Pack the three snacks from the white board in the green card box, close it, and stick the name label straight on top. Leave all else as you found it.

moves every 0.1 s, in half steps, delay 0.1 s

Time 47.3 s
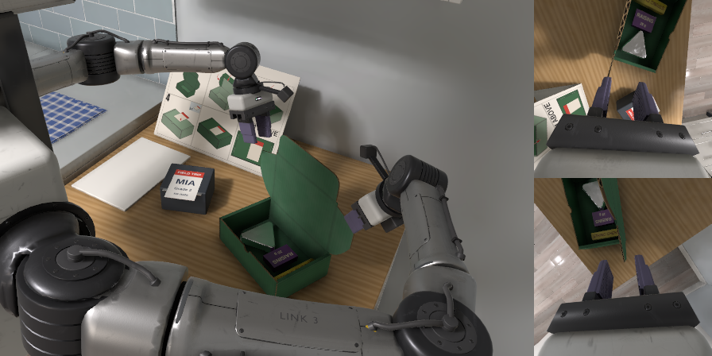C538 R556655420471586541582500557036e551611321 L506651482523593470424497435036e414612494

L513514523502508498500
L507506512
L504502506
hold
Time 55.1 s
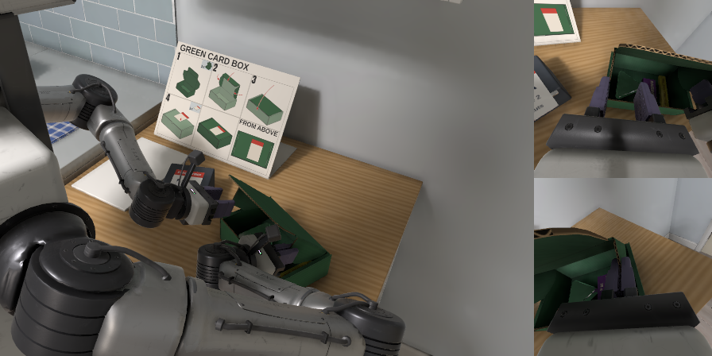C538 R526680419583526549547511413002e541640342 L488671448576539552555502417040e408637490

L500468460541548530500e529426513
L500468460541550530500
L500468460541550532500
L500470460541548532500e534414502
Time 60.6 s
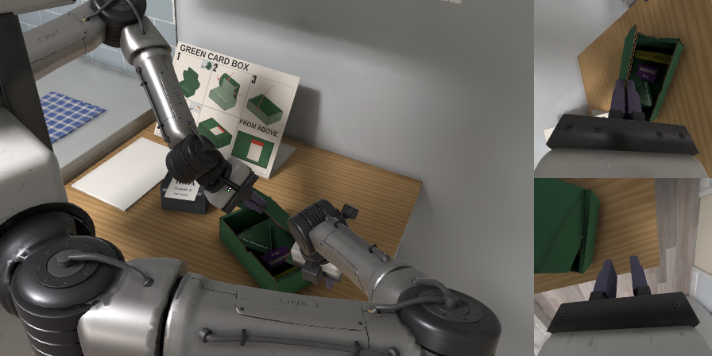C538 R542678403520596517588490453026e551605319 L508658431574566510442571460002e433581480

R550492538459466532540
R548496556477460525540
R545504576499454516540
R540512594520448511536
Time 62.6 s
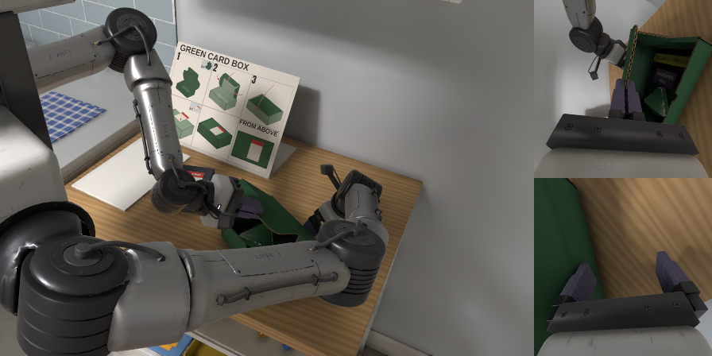C538 R549696459475590536583500556094e537628368 L507661431590538520467591477002e436595481

L502502502508500490500
L502506502515500479500e504544498
L502512500524500467500e494584504
L502514502530498457500e486606505
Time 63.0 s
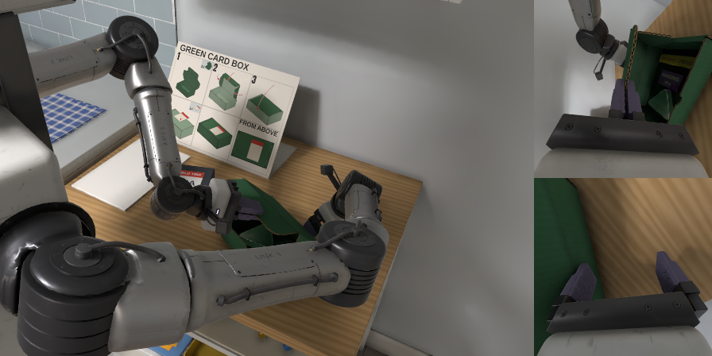C538 R549696458475590536583500556094e537628368 L508661431594527522476596484002e436599480

L504516502532498453500e482614497
L506518504532498453500e478612491
L508516506532498453500e477604487
L508518506532498455514e477594483
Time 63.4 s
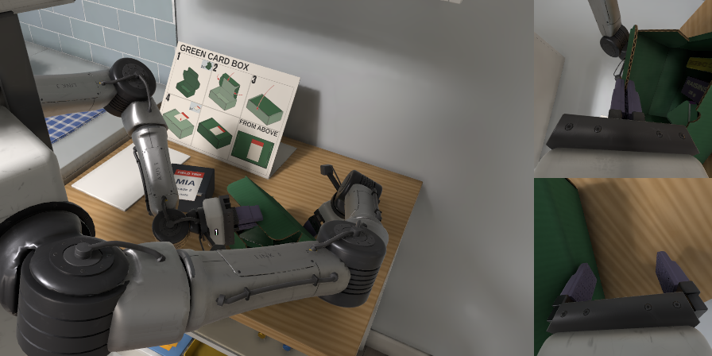C538 R549696458476590536583500556094e537628368 L508665431597489524510599506002e433621480

L508518506528498461500e481578479
L508518506521498469500e487562479
L508520508511498484500e493540484
L508522506500498500526
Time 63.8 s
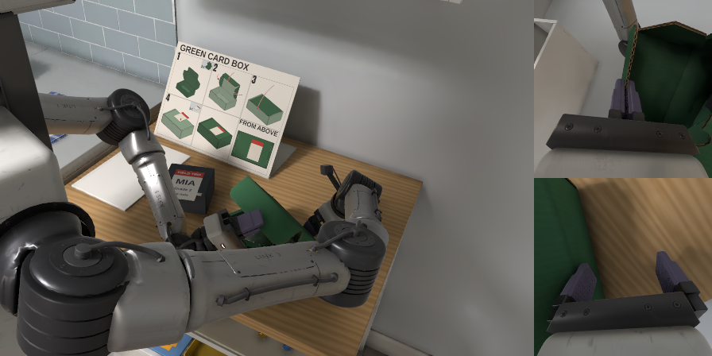C538 R549696458475590536583500556094e537628368 L510668432589459519536590524008e429638477

L504520504491498512500
L502520502487498519513
L500522500483500525500
L500522500479500531500
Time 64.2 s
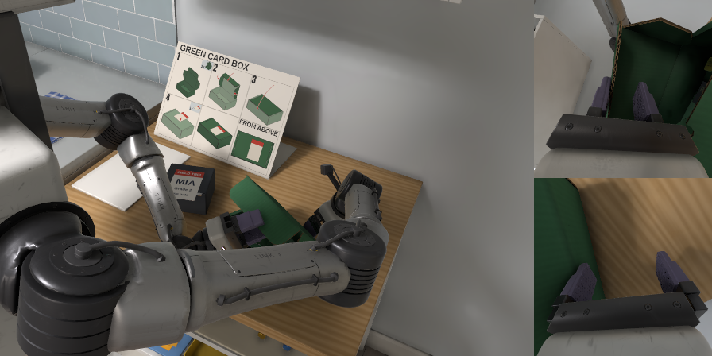C538 R549696458475590536583500556094e537628368 L511672433592469522528594519037e427640476

L498520500474500537500e491482518
L496516498472500541500e493474520
L496516498470500543500e493472520
L494516496468500547500e493470520
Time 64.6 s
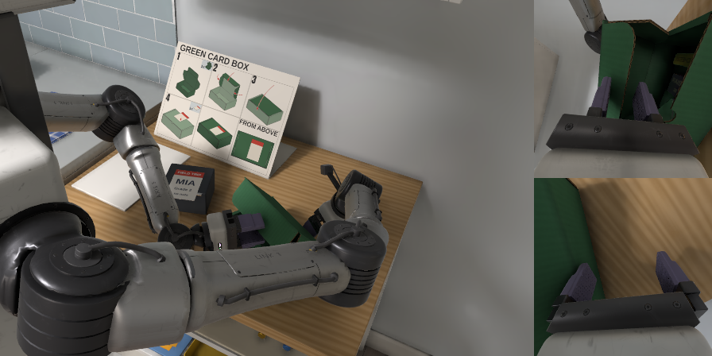C538 R549696458475590536583500556094e537628368 L510676432597503525498600498037e425636480

L492514496468500547500e495464520
L490512494468500547500e499460518
L490514494466500549500e501458516
L488516493466502549500e503456514
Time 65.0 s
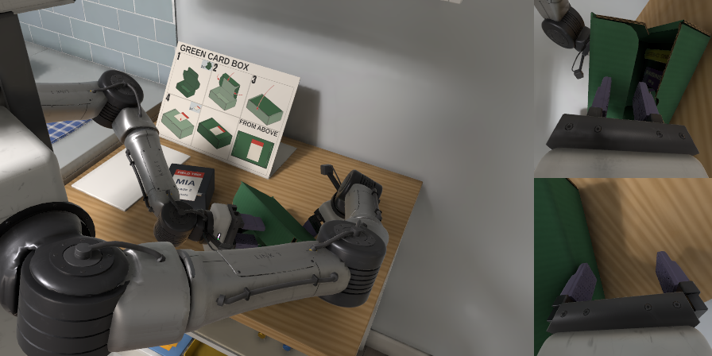C538 R549696458475590536583500556094e537628368 L508678431591536522469593479036e424630483

L490518494470502541500e506460510
L490522494476500533500
L490528494483500525500
L492532494489500516500
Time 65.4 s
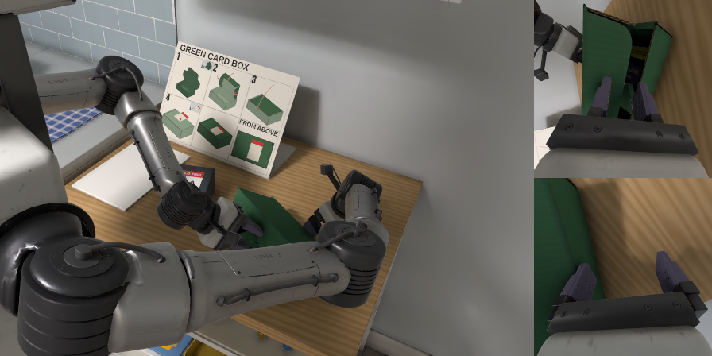C538 R549696458475590536583500556094e537628368 L505682429578562512446575463036e425623486

L494536496
L496538496498500504500
L496534498
L494524496
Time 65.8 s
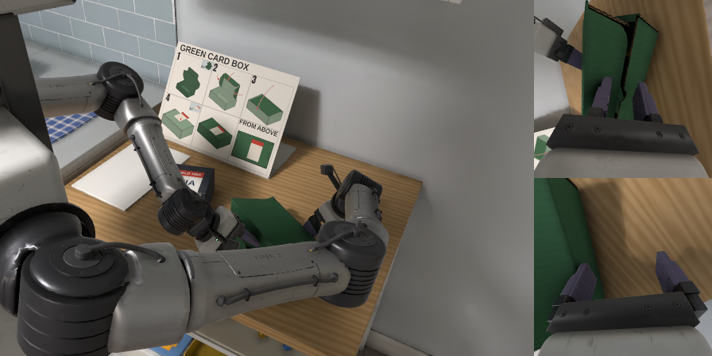C538 R549696458475590536583500556093e537628368 L503689428575566510442571460036e425626485

L486506491
L479492485
L479486485e500492502
L483486487
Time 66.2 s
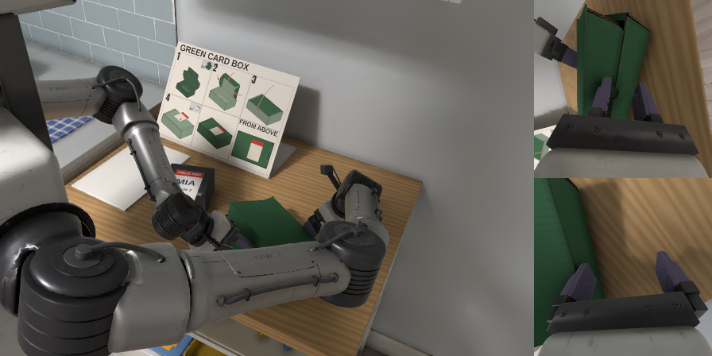C538 R549696458475590536583500556094e537628368 L500689425574566510442571460036e424628485

L490490492
hold
hold
L500500500
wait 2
R502486502 L492500510504492498494
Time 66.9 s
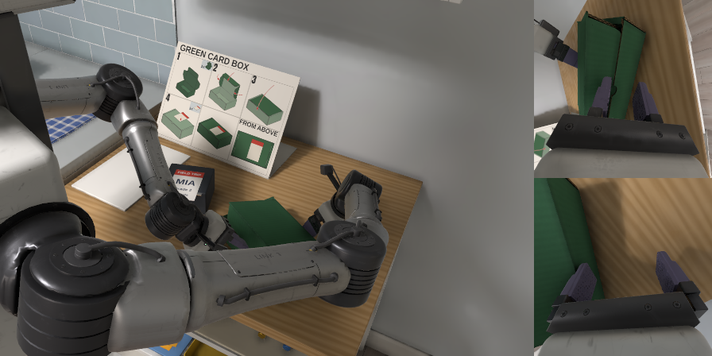C538 R549696458475590536583500556094e537628368 L498688424574566510442571460036e424627485

R502476502 L483498519508484498500
R502482502 L487498513506488498500e476538499
Le460566496
Le452578492
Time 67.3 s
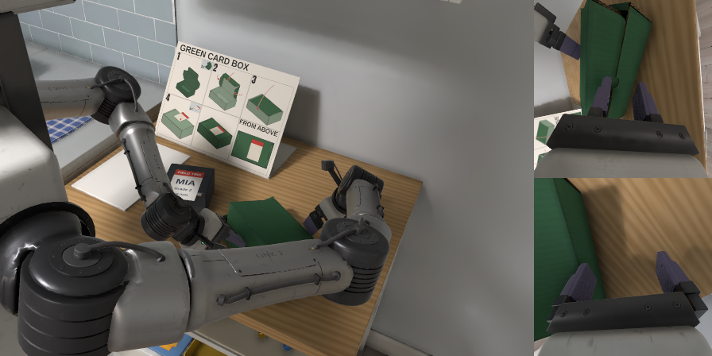C538 R549693459475590536583500556094e538626367 L496687427574565517446573459036e422631485

Le451578486
Le451576480
Le453576472
R500500500 Le455574468
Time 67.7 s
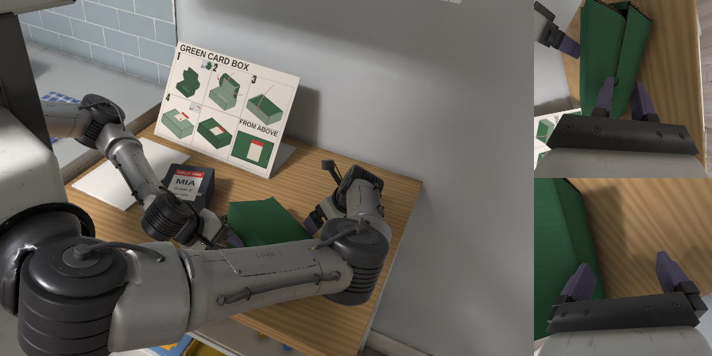C538 R549693459475590536583500556094e538626367 L496687426574565518446573459030e411647482

Le456572462
Le458568456
Le462566450
Le464564444
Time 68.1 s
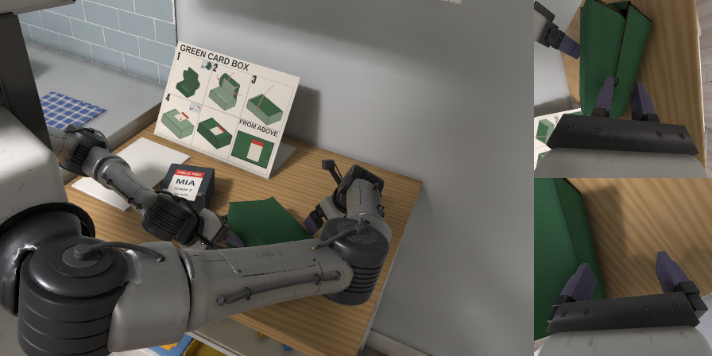C538 R549692459475590536583500556094e538626367 L496687427574565518446573459030e402662474

Le467562440
Le469558435
Le471556429
Le473552425
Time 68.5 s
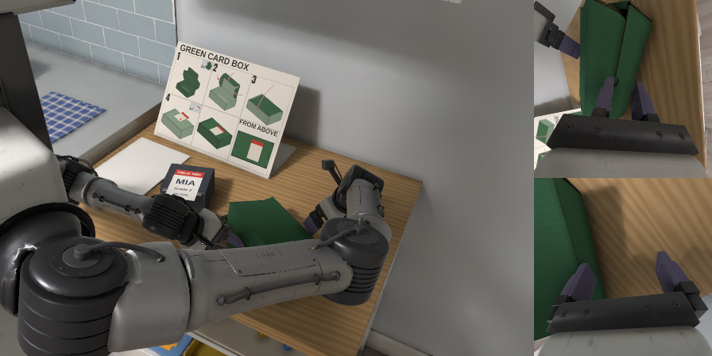C538 R549693459475590536583500556094e538626367 L496687427574565517446573459030e395676462

Le478548419
Le482542415
Le484538411
Le488532407
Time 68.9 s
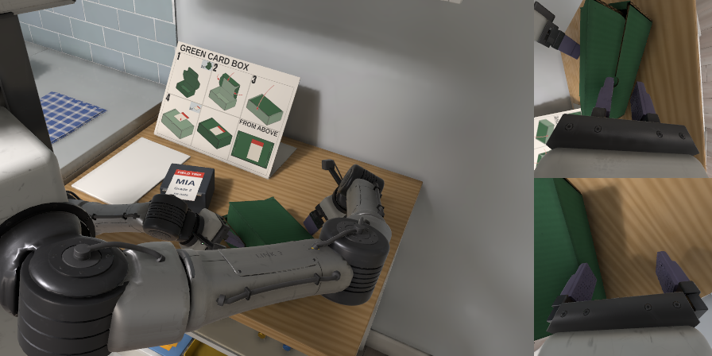C538 R549693459475590536583500556094e538626367 L496687426574565517446573459030e390686445

R496490498498498498460 L494500508504492498500e486526411
R484462493494500496460 L473498531516472495500e473520429
R471438487488500491460 L452496554528454491500e462516446
R447434474481500487500 L439492565535444490500e460512452
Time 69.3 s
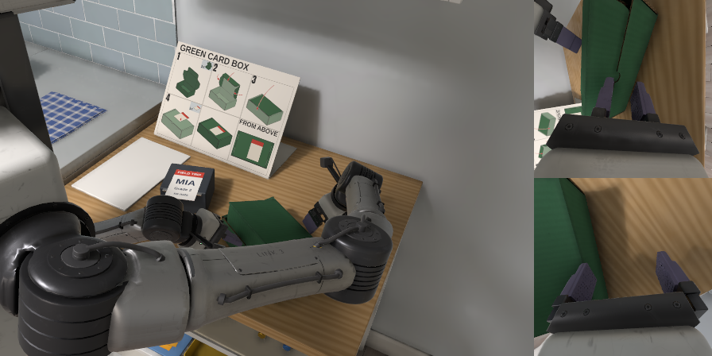C538 R547689458477591534583500556094e539624366 L493687429573563527450576458030e386692427

R428442459477500485460 L435490567535440490500
R416458444473500483460e515432487 L433490567537438490500
R413476434473500483460e508442496 L431490567537438488500
R411494434475498483460e502460504 L431488565537438488500
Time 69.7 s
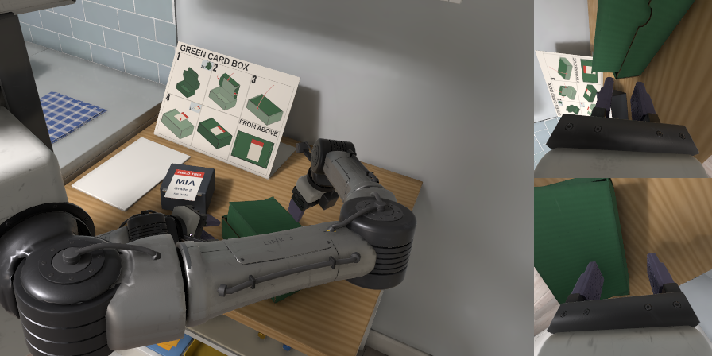C538 R534677450487597519583500556064e544609362 L480686444556546569474589463030e378694417

R417512438477498485460e498480508 L431488563537440490500
R436530451480500489467e493498516 L433490559533448489500
R455540466486500493500e491508520 L442492553524460491500
R473546481 L456494540514476495500
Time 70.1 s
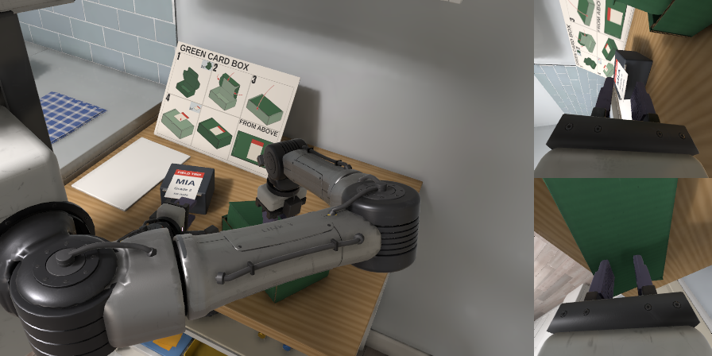C538 R517679437498600504583499556028e544604364 L465683457524521595494598480030e375694413

R486546491 L473494525508488498500
R494546496498500500500
R496538498
R498528498
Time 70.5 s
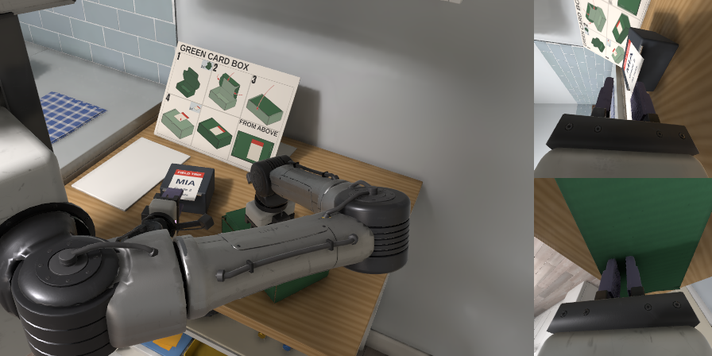C538 R513688435500600500583500556013e542609366 L458683463513514598498599486030e373694415

R500516498 L500500500
R502498502
R512478507
R529454519
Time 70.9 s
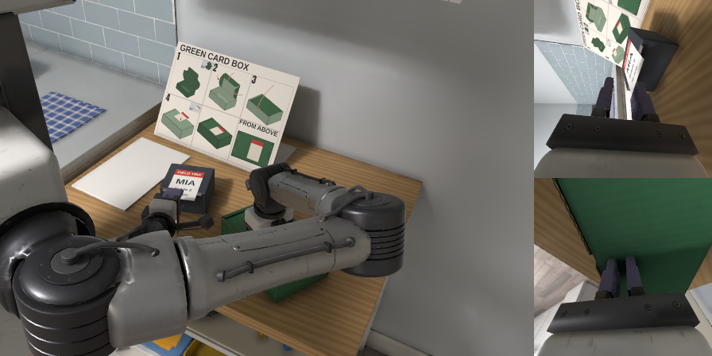C538 R513691435500600500583500556013e542611366 L458683463513514598498599486030e373694415

R547442532
R558442541
R560450543e495476512
R547464532e493478516
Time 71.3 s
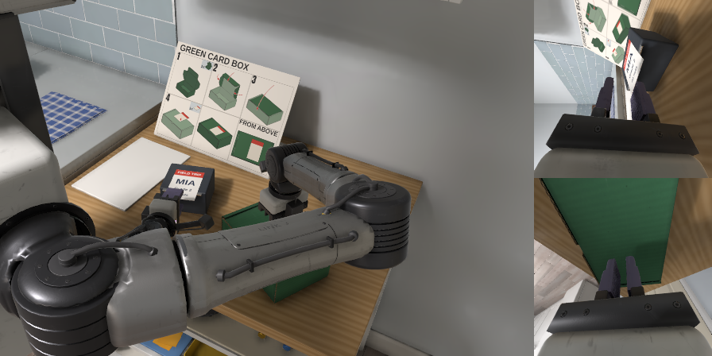C538 R522680441500600500583500556013e542606367 L459683463513514598498599486030e373694415

R529478521
R514490511
R506500502
hold
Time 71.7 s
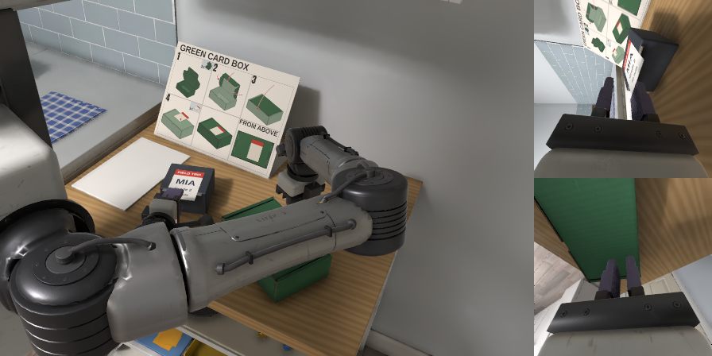C538 R529675446500600500583500556013e541603369 L459683463513514598498599486030e373693415

hold
hold
hold
L500508506
L501516514
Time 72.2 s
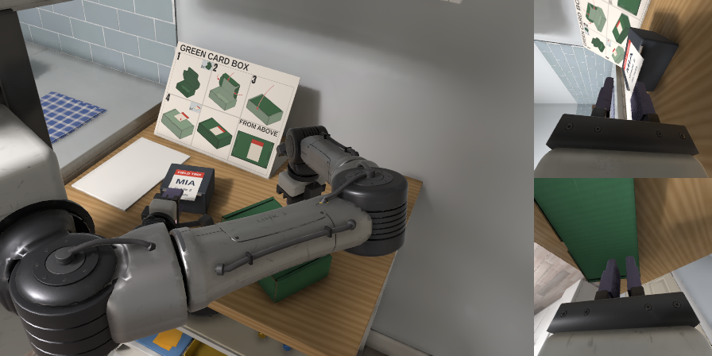C538 R529675446500600500583500556013e541603369 L458683463513514598498599486030e373693415

L503524526500500498500
L505528532e501504522
L504524536
L504514536
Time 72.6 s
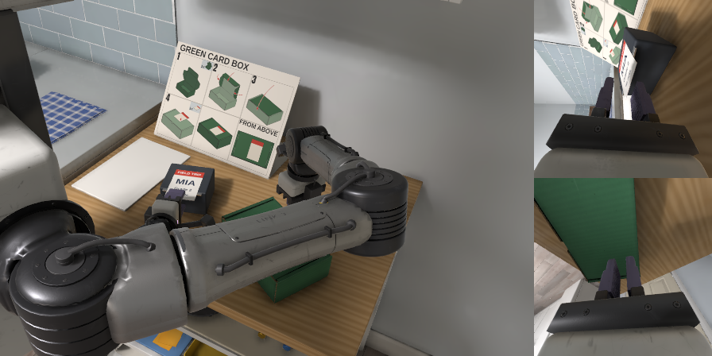C538 R529675446500600500583500556013e541603369 L459687468513514598499599487030e373693418

L505508528
L503504518
L500502508
hold
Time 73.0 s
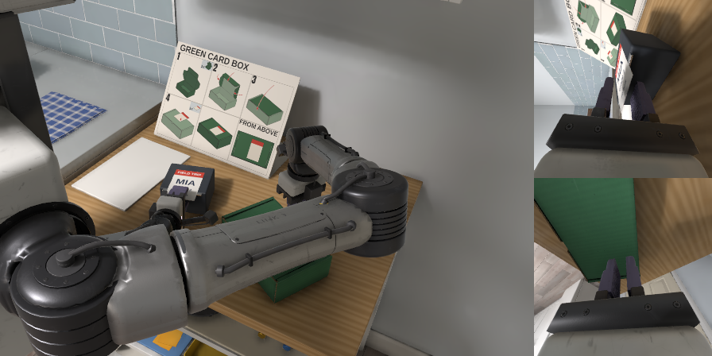C538 R530675446500600500583500556013e541603369 L460690474513514598499599487030e373693421

hold
L500500500500500500470
hold
hold
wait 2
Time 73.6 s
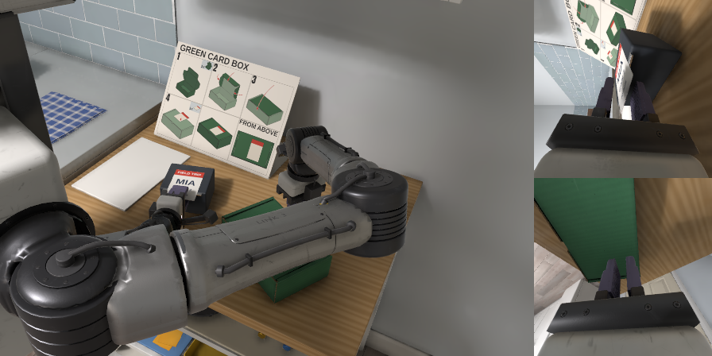C538 R529675446500600500583500556013e541603369 L460690475513514598499599486025e373693422

hold
hold
hold
hold
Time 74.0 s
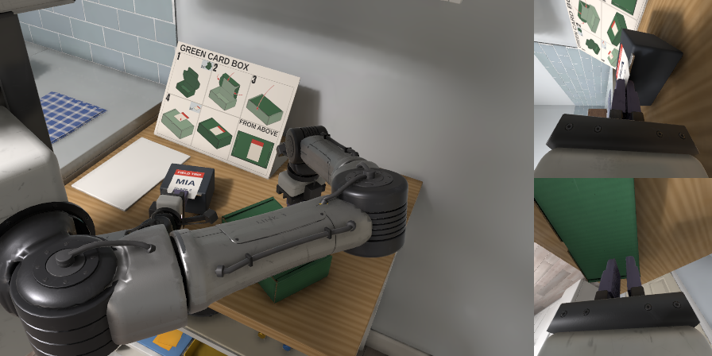C538 R529675446500600500583500556013e541603369 L460689475513513598499599487000e373693422

hold
L500498498
L500488498
L500472496498500500500
L500454494
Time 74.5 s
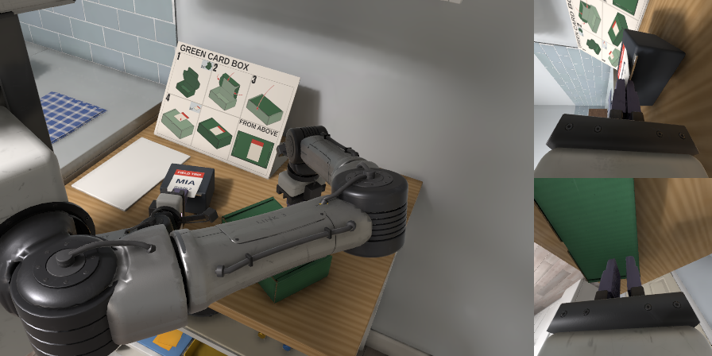C538 R529675446500600500583500556013e541603369 L460687475513513598498599487000e373693422

L500444494
L500440496
L500448498
L500462498
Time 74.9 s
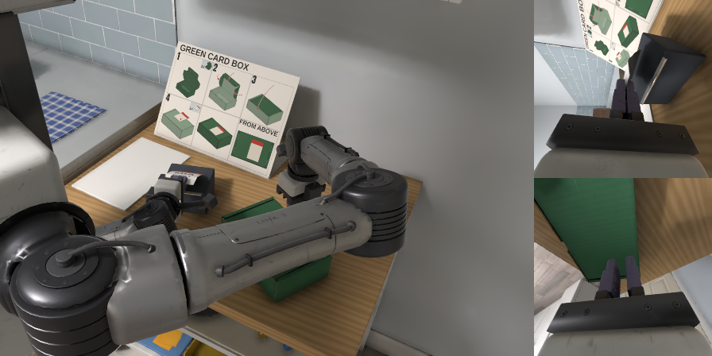C538 R529675446500600500583500556013e541603369 L460676473513514598498599486000e376693421

L498478498
hold
L500498500
hold
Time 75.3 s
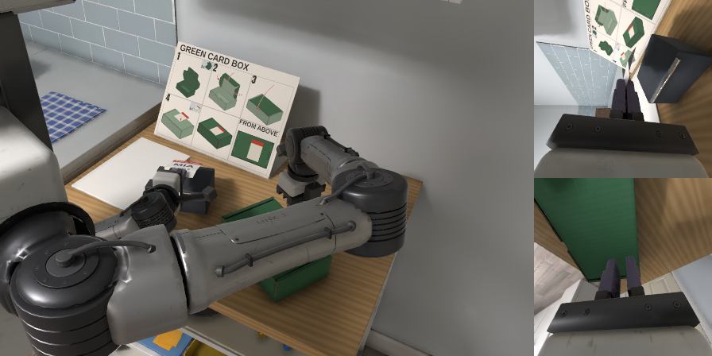C538 R529675446500600500583500556013e541603369 L460672473513514598498599486000e377693421

hold
R500500500500490500513 L510502492500506500500e500500508
R498498500500478500500 L525502481500514500500
R498496500500460500500 L545502468500526500500
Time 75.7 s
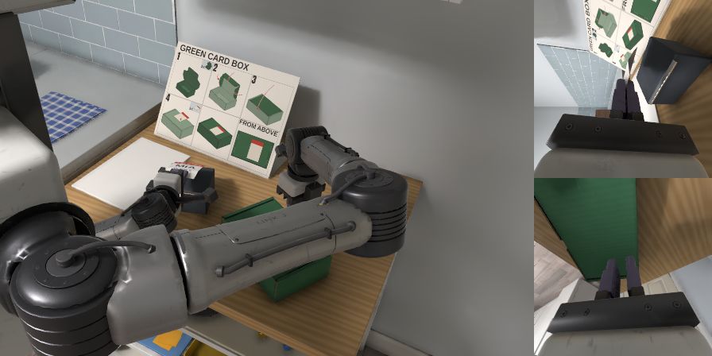C538 R529675446500600500580500561013e541603369 L461672472516514598498599486000e377693422

R498496498500444500500 L564504457500536500500
R498498498500434500500e500496500 L574504449500542500500
R498496498500430500500 L577504445500544500500e511496521
R498496500502430500500 L579506441500546500500
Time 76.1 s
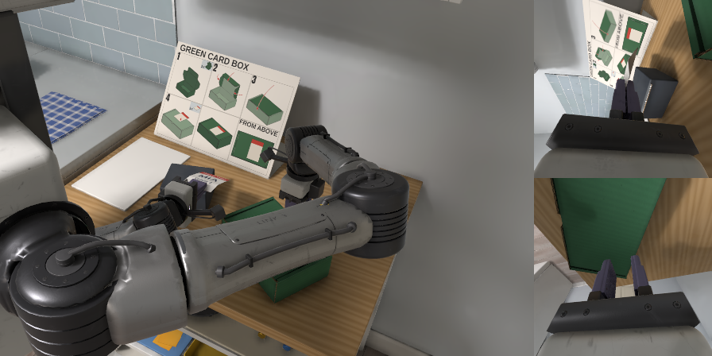C538 R529674445500600500548500588026e542603368 L475672462541514590494599487000e379693423

R498498498500430500500 L581506442500548500500
R498494498500428500500e500494502 L581504440500548500500
R498496498500428500500 L579504441500546500500
R498496500500430500500 L577506441500540500500
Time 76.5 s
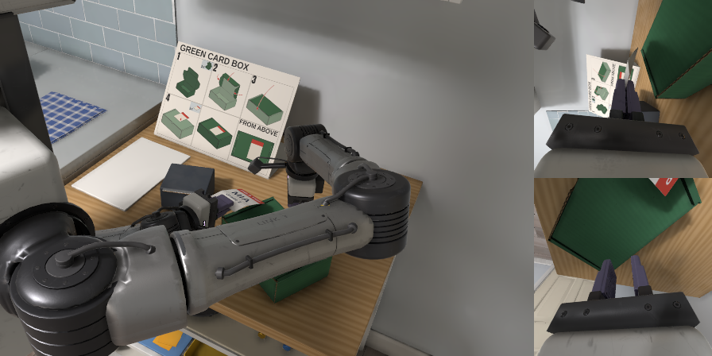C538 R529673445500600500496500600026e542603368 L492674449569514571490599490000e383692428

R498498498500432500500 L575506441500534500500
R498496498500442500500e500494500 L569508445500522500500
R500498498500458500500 L562510455500512500500e548494490
R500504500500476500500 L545518468
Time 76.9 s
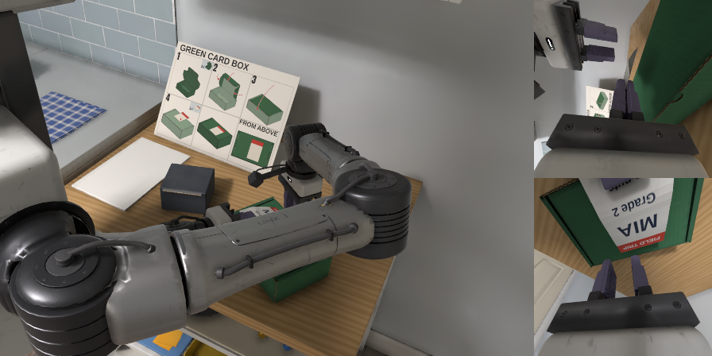C538 R528672445500600500452500588026e542603368 L507675438582514556489599492000e391690430

R498512498500490500500 L529528483
R496528500 L512532493
R500546500 L502534498
R500558502 L498530500
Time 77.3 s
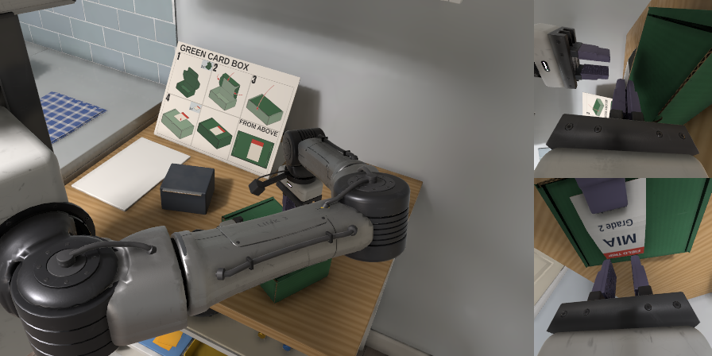C538 R528677444500600500445500584026e542604368 L513681434582514555489599492000e397690427

R500562500 L498526500
R500554500e492526510 L498518498
R502540498 L498514498
R500526500
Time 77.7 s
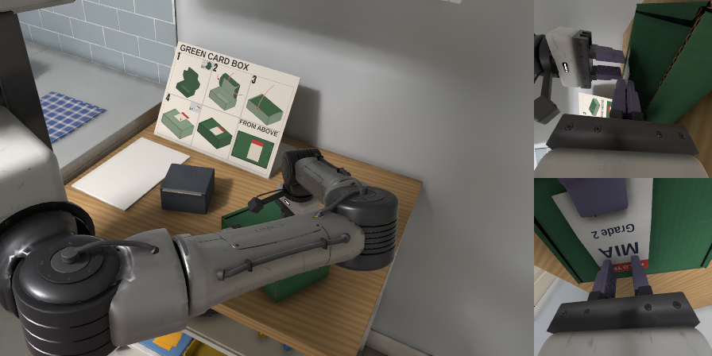C538 R528690444500600500445500584026e540612370 L512686434583514555489599492000e395690426

R500516500 L500504500500500500513
L500500500
hold
hold
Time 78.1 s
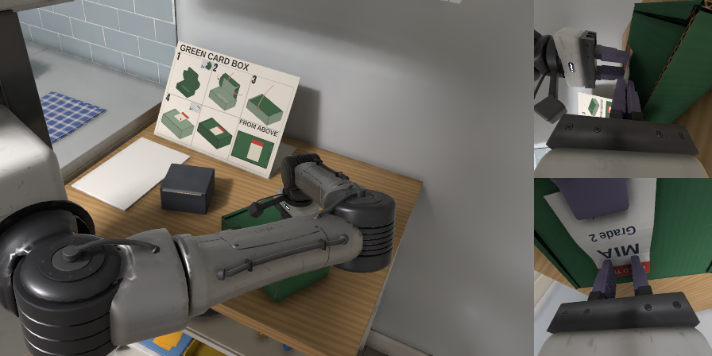C538 R528691444500600500445500584026e540613370 L512687434582514555489599492001e395690426

hold
hold
hold
hold
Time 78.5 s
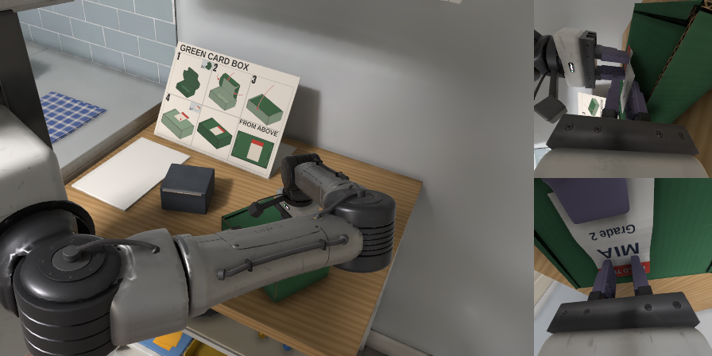C538 R528691444500600500445500584026e540613370 L512687434583514555489599492013e395690426

L490500494
R498506500 L479500487
R498506500 L459498476
L445492470500500500540
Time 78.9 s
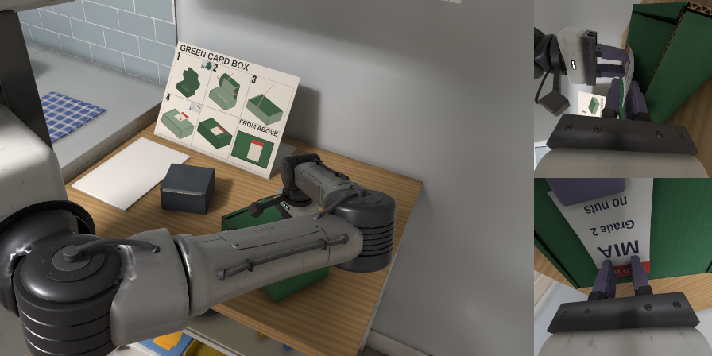C538 R528691445500600500445500584026e540613370 L509686432583514555489599492013e393690425

L435480475500500500540e448512498
L434464491500500500540
L435448527500500500540
L439440557500500500540
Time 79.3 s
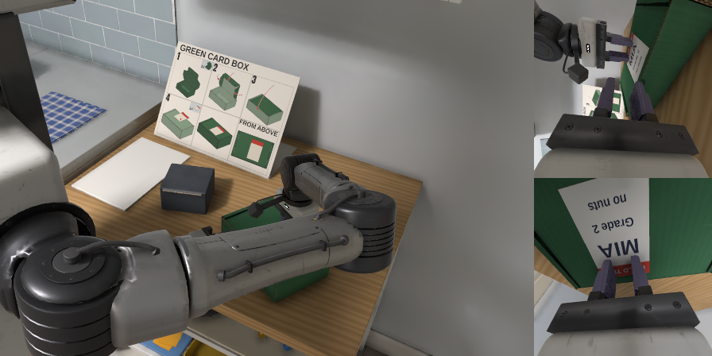C538 R528691445500600500446500584026e540613370 L496681428583514554488599492031e382693424

L443438573500500500540
L449440574500500500535
L461454558
L474470539e482486541
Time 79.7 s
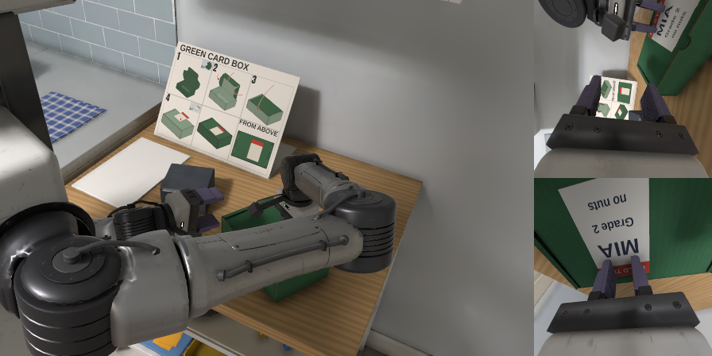C538 R528691445500600500446500584026e540613370 L484668443583514554488599492067e372690436

L487486517
L496496506
hold
hold
R498494498
